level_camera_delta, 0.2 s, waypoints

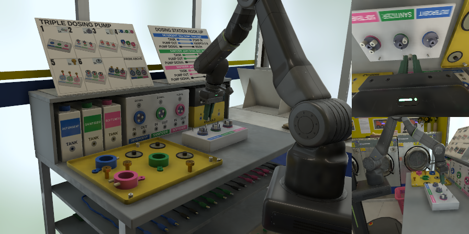R 141 307 1261, -13 98 12, -69 0 -72, 12. Base. Camera 418, 0 24 97, 100 -1 0

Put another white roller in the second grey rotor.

R521496512500500500488 B500500500
